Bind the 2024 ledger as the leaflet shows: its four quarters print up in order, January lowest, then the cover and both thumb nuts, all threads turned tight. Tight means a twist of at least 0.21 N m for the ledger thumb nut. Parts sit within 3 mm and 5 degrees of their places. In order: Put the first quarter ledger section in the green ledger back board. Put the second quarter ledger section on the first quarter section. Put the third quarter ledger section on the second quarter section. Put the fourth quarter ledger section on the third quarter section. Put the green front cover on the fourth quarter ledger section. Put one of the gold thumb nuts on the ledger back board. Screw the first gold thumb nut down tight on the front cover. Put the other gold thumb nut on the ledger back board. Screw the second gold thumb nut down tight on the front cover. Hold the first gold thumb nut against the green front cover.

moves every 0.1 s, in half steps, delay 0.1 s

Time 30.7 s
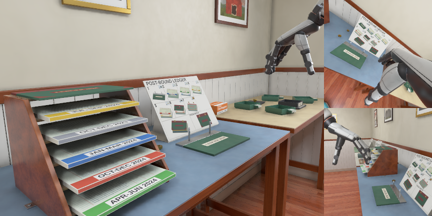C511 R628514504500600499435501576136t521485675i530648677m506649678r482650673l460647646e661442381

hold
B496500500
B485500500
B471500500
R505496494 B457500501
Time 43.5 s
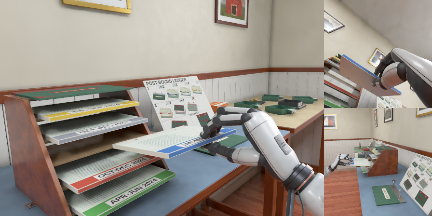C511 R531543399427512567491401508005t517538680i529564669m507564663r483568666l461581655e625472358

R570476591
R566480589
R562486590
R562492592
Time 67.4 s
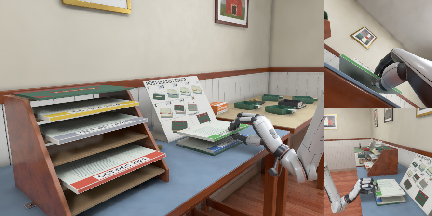C511 R572571503431510572492401507004t519539679i529564669m507564665r484568665l461581655e645502425

R500508500496500498500
R500500502494500495500
R500498502495500493500
R502496500496500496500
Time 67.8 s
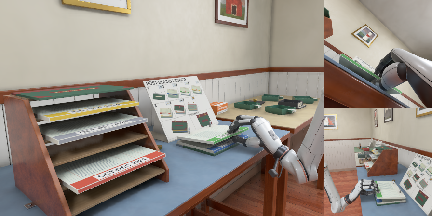C511 R572574503431515571489401511004t519539679i529564669m507564664r484568665l461581655e645502425

hold
hold
hold
R500496500494500495500t502513498i500493496m500492494
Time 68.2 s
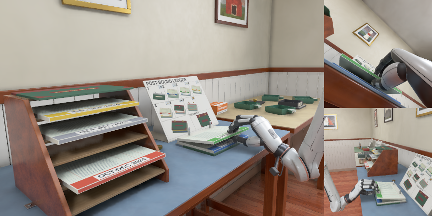C511 R572574503432518571487402512004t518539679i529564669m507564665r484568665l461581655e646500425

R498494502491500491500t501505500i500498499m500497498
R498488504487500489500t500499500i500501500m500501500r500501500
R498490504485500487500i499502501m500503501r500502500l500502500
R505492494489500489500t500500499i500503501m500504501r500503500l500503500
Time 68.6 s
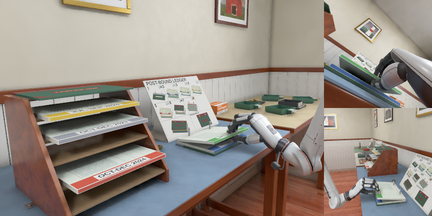C511 R571574504433528569481404520007t519536680i529564668m507564664r484569665l461581655e647494423

R516496483493500493500t500500499i500503501m500503501r500503500l500504500
R525496474t501497498i500509502m500508503r499509502l500507500
R529496471t502496497i501522506m499519508r499515504l499514500
R533492467t503496497i501526507m499525510r499516505l499515500
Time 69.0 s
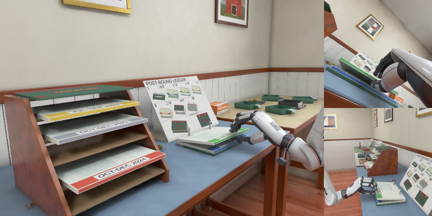C511 R575573499435534567476406525023t519531678i529576672m507575668r483579667l461590655e650487420

R538486463t503500498i501521506m499521509r500517505l500512500
R542476458t501502500m499512505r500513503
R545470454t500504500i500504501m500506502r500509502
R540472460t500503501m500503501
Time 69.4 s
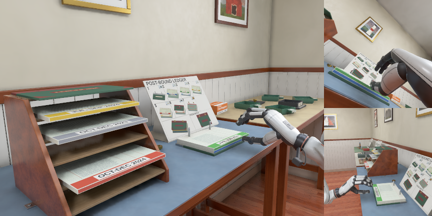C511 R584569490435534567476406525043t522532676i530596678m506596677r483597672l461601655e654479418

R531478471i500501500
R515488485t500501500i500501500r500501500
hold
R500500498
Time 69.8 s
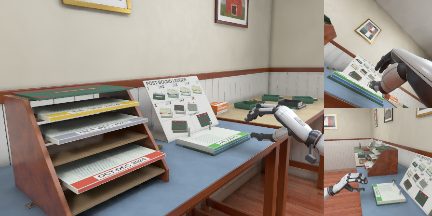C511 R588566487435534567476406525042t522534677i530597678m506598678r483598673l461602655e656476416

hold
R498496496
R485492489
R470488477502500500500
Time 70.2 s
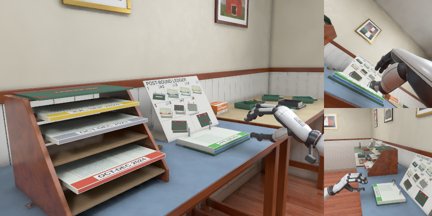C511 R587565486434534567477406525042t522535676i530598678m506598678r483599673l461602655e655475415

R451482463
R434476452
R423472442502498502500
R419472440
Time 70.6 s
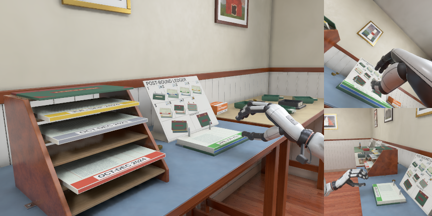C511 R575562478434533568477406524042t522535676i530598678m506598678r483599673l461602655e649473409

R417472440502500502500
R417468440
R417468440502498502500
R419470440
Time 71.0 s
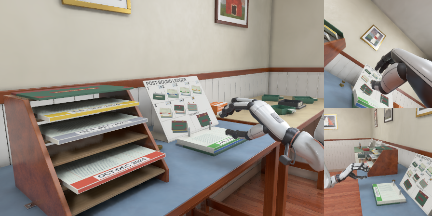C511 R557556465434532568478405523042t522535676i530598678m506598678r483599673l461602655e641471397

R419470440502498502500
R419468440
R417468440502498502500
R419470440502498502500
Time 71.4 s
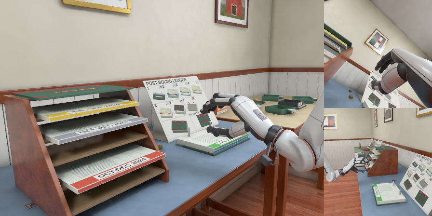C511 R538550452433530568479405522042t522535676i530598678m506598678r483599673l461602655e635470386

R421470440
R421470440502498502500
R421470442
R421470442502498502500
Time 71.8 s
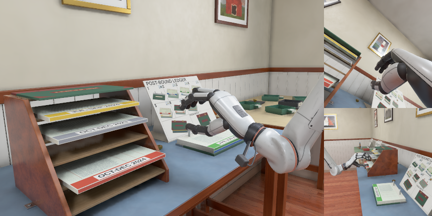C511 R517543438432528568480404520042t522535676i530598678m506598678r483599673l461602655e628472375

R419468440
R421470440502498502500
R419470440
R419470442502496502500
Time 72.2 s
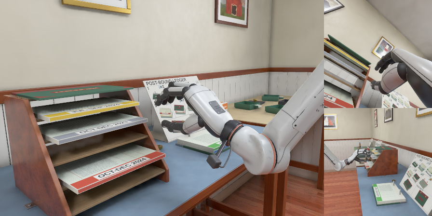C511 R499537425431527568481404519042t522535676i530598678m506598678r483599673l461602655e623477367

R421470442
R423470442504498502500
R427470447
R436474454
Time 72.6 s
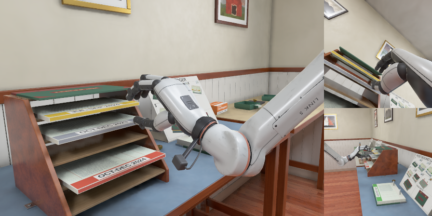C511 R483532414431525567482403517042t522535676i530598678m506598678r483599673l461602655e618482363

R451478465502496502500
R470486475
R487492489
R498494498
